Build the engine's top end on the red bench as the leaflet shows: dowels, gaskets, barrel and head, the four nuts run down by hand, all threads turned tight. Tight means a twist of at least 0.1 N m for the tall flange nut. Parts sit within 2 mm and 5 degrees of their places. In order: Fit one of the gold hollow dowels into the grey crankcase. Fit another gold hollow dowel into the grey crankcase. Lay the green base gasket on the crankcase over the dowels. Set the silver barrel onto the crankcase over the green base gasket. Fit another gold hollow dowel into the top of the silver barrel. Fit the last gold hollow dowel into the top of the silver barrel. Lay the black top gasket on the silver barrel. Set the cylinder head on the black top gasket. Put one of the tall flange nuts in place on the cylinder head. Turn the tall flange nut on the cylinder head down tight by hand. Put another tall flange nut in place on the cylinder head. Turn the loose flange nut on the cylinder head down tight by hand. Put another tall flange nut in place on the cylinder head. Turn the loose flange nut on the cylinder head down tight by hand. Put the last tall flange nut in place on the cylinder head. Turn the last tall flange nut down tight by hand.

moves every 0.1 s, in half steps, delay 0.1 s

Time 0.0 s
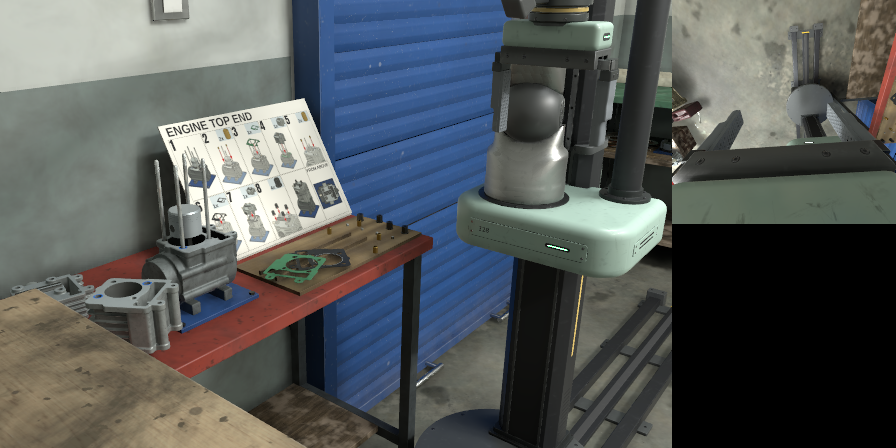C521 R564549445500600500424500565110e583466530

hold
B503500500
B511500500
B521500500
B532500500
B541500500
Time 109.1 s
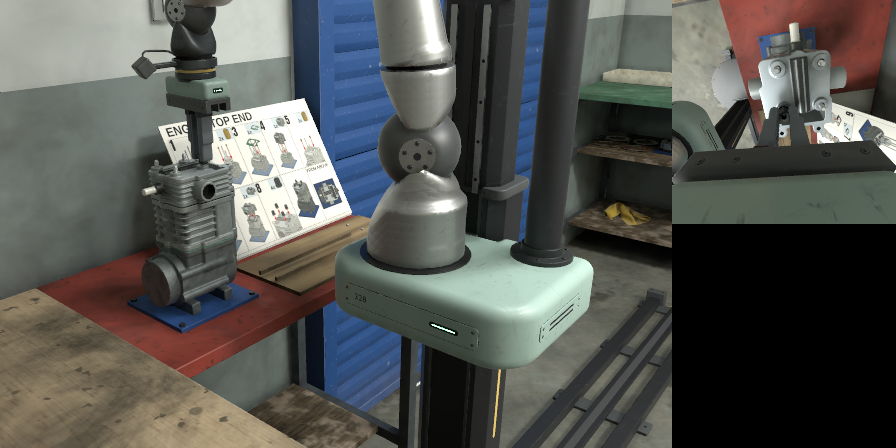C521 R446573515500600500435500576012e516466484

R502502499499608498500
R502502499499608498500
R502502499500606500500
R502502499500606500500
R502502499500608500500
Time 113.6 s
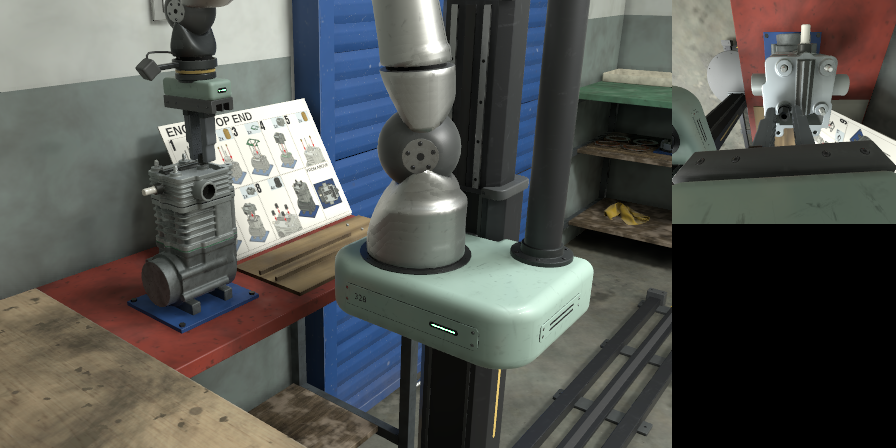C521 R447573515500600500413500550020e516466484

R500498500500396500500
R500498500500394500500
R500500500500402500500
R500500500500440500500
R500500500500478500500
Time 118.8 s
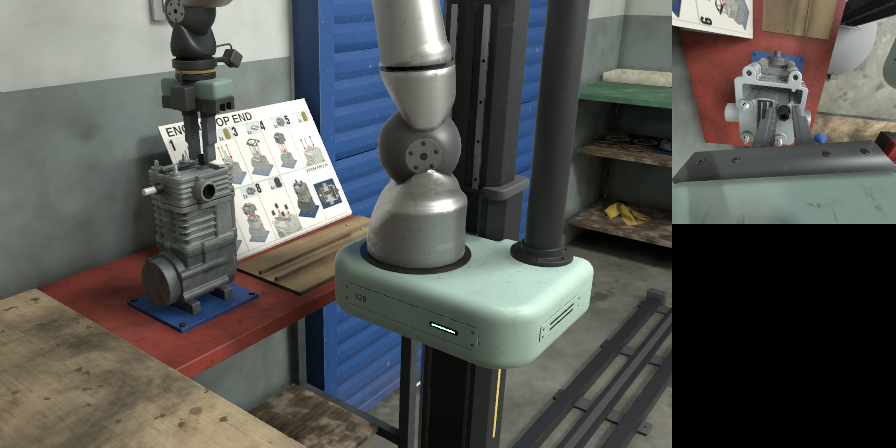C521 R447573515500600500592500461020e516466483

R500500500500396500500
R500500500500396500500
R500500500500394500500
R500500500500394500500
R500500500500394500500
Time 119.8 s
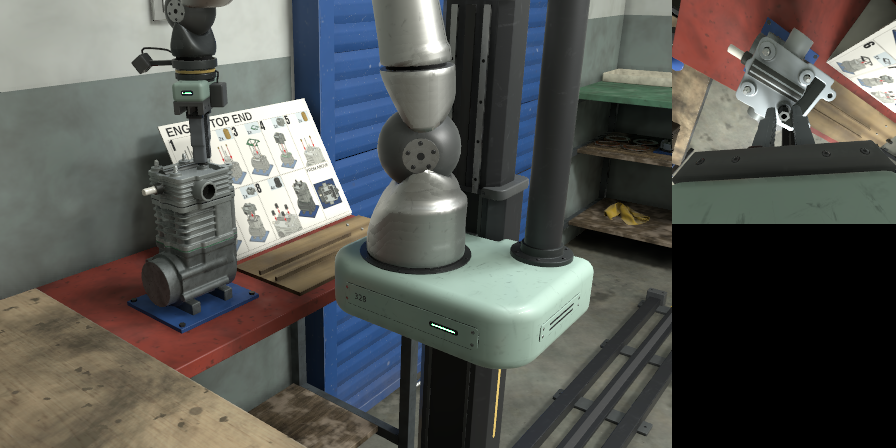C521 R447573515500600500496500600020e516466484

R500500500500396500500
R502500499500394500500
R500500500500394500500
R500500500500394500500
R500500500500396500500
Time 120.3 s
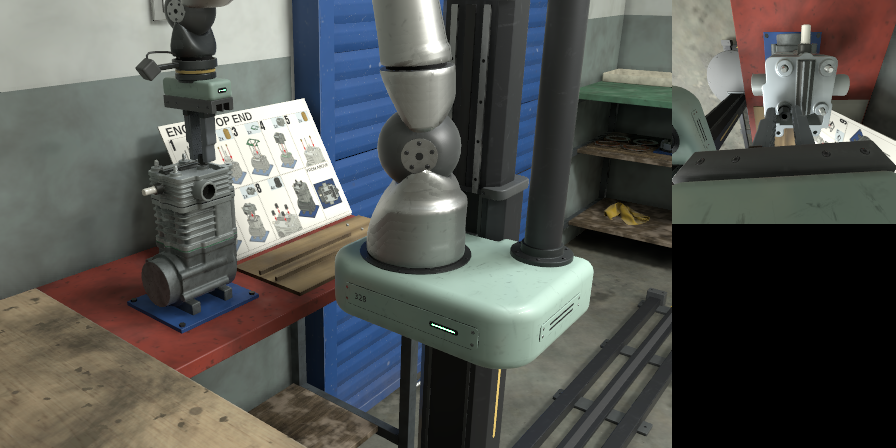C521 R447573515500600500413500550020e516466484

R500500500500396500500
R500500500500394500500
R500500500500402500500
R500500500500440500500
hold
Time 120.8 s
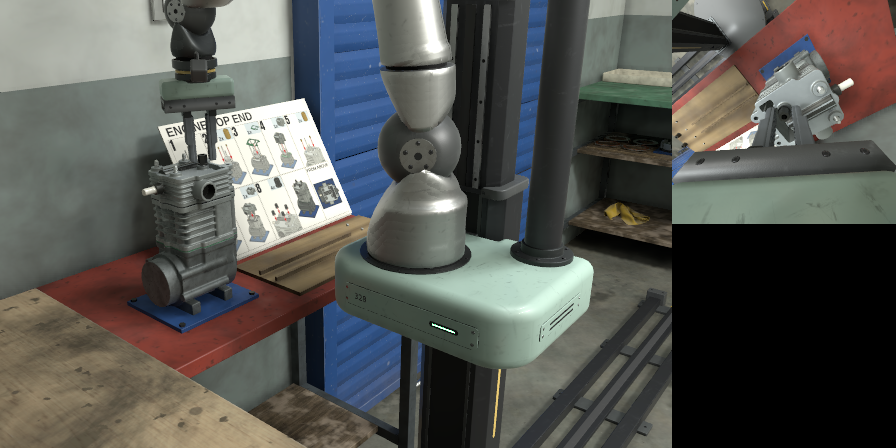C521 R447573515500600500409500460020e516466484

hold
R500500500500500500480
hold
hold
hold
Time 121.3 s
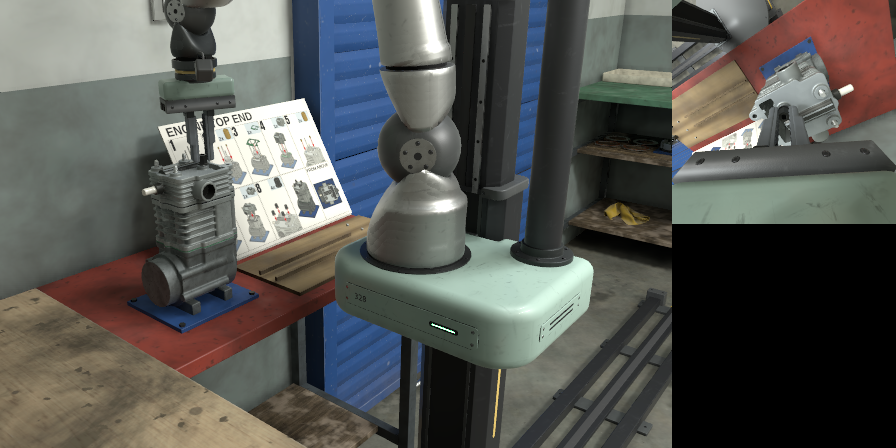C521 R447573515500600500410500456012e516466484

R500500500500508500500
R500500500500544500500
R500500500500584500500
R500500500500602500500
R501500502500604500500
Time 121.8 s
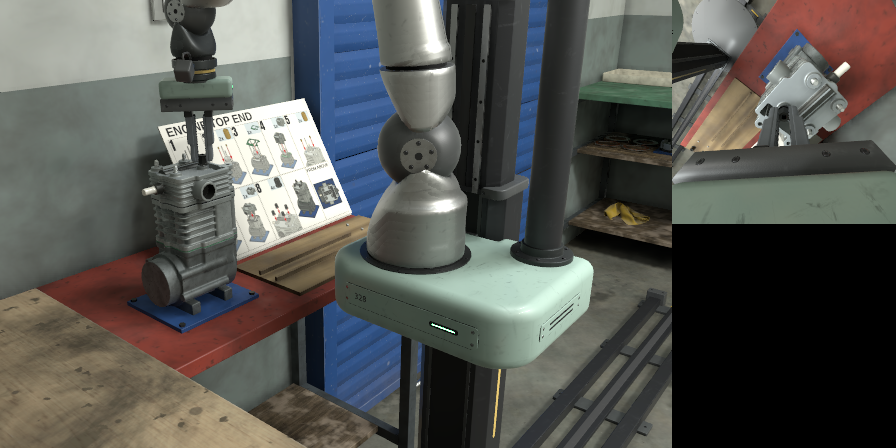C521 R447573515500600500400500498012e516466484

R501500502500606500500
R501500502500606500500
R501500502500606500500
R503500501500606500500
R502500499500606500500
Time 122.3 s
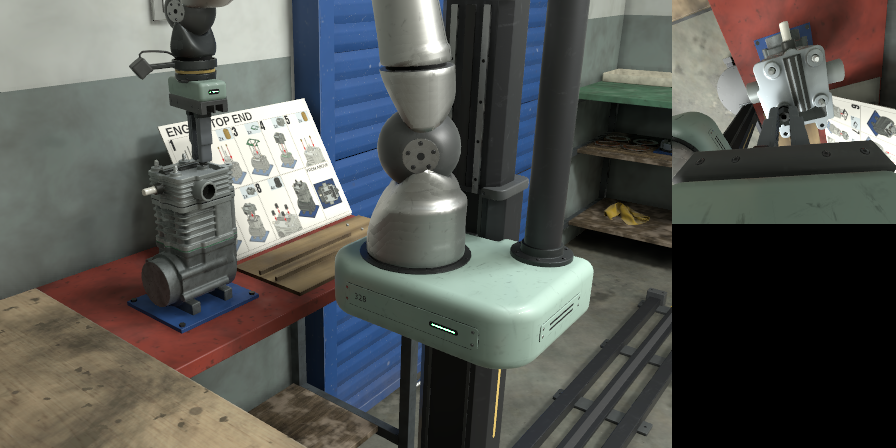C521 R446573515500600500445500584012e516466484

R502500499500604500500
R502500499500604500500
R502500499500606500500
R502500499499606498500
R502500499499606498500
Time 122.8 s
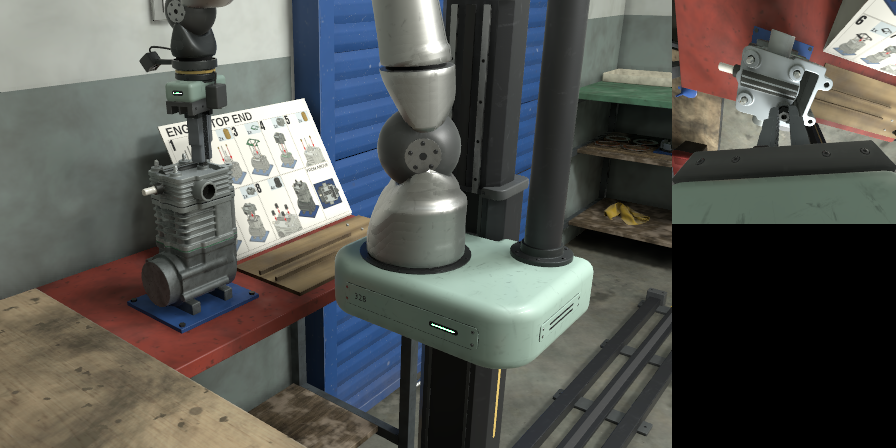C521 R446573515500600500541500591012e516466483

R502500499500604500500
R502500499500604500500e502500506
R502500499500606500500
R502500499500606500500
R502500499500604500500
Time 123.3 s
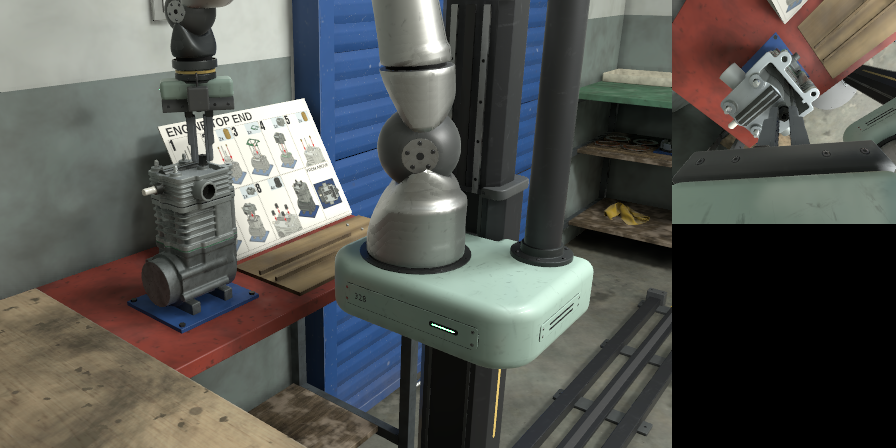C521 R447574515500600500599500514012e516466484

R501500497500606500500
R501500497500606500500
R499500498500604500500
R500500500500604500500
R500500500500606500500
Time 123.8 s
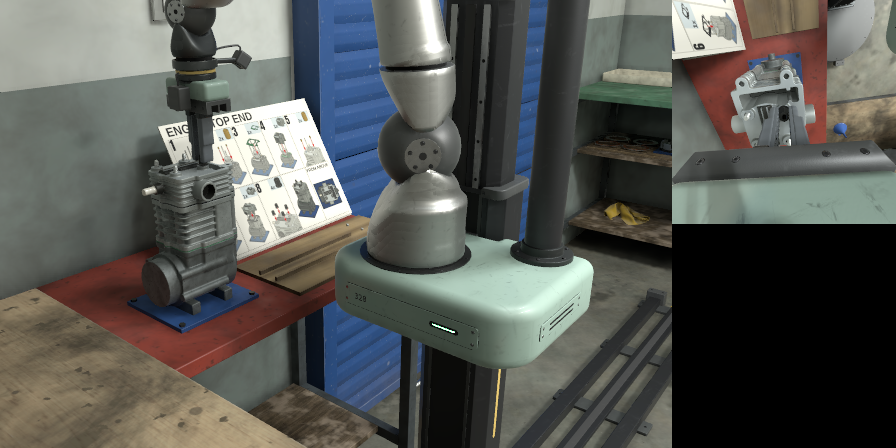C521 R447574515500600500565500424012e516466483

R500500500500606500500
R500500500500598500510
R500500500500560500508
R500500500500522500500
hold
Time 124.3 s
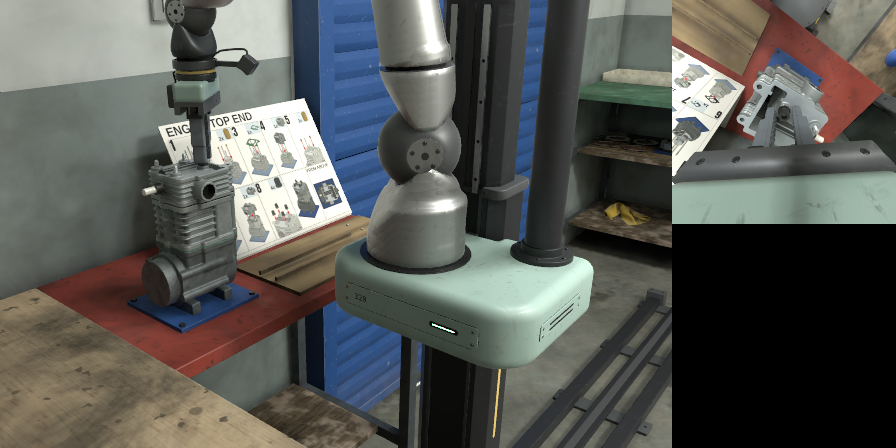C521 R447574515500600500493500400020e516466483

hold
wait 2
R500500500500454500500
R500500500500410500500
R500500500500396500500
R500500500500394500500
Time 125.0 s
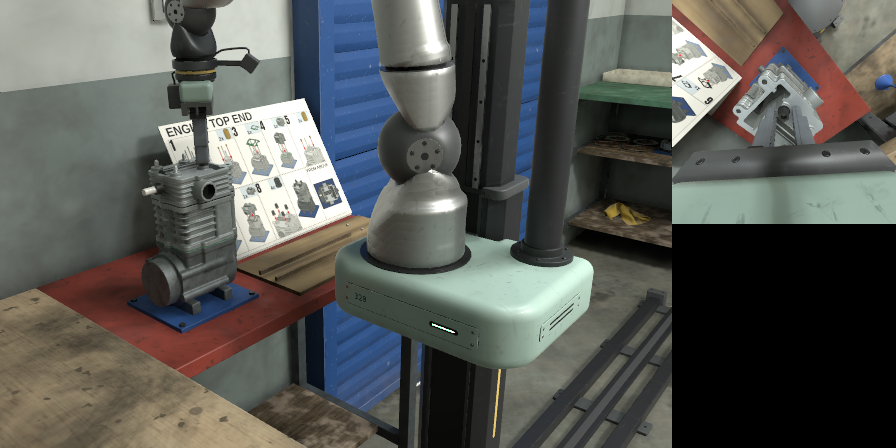C521 R447574515500600500526500403020e516466483

R500500500500394500500
R500500500500396500500
R500500500498396501500
R500500500498394501500
R500500500500394500500
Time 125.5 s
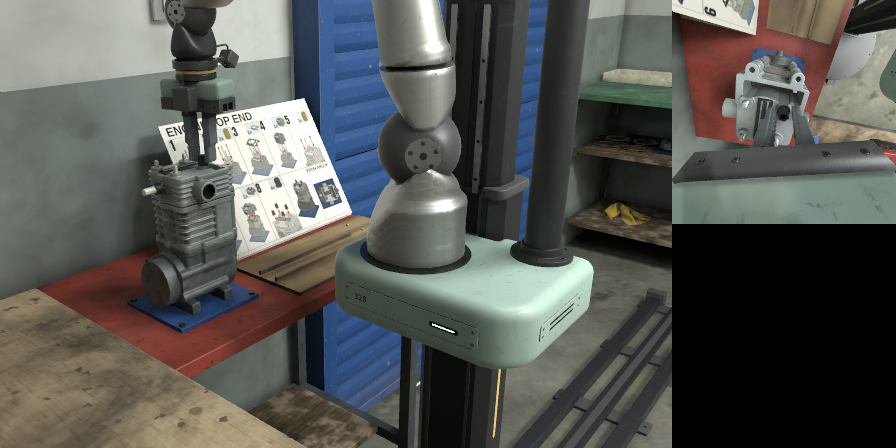C521 R447574515500600500595500470020e516466483

R500500500500396500500
R500500500500396500500
R500500500500394500500
R500500500500394500500
R500500500500394500500
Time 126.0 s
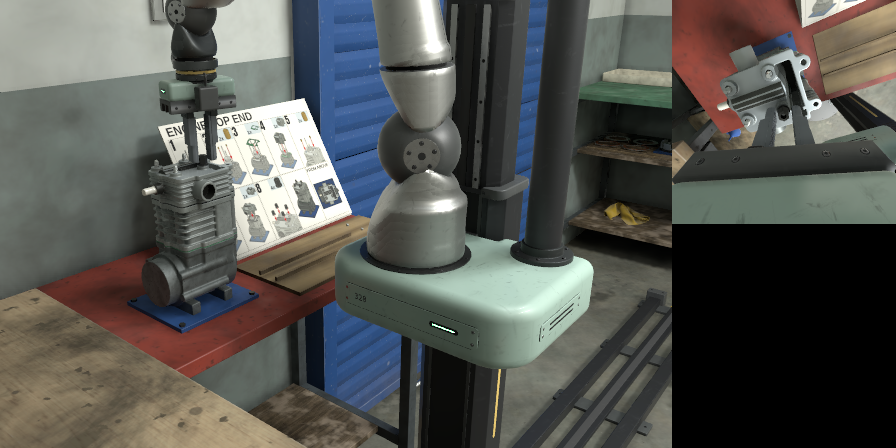C521 R447574515500600500576500565020e516466484

R500500500500396500500
R500500500500396500500
R500500500500394500500
R500500500500394500500
R500500500500396500500
